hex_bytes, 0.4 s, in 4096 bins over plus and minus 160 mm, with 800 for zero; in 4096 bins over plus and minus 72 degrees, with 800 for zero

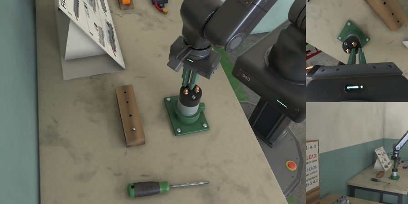R 117 612 497, 0 100 0, -84 0 54, 8. Camera 731, 3 82 58, 100 -4 0

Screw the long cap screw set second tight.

8028048018018008EFCA9
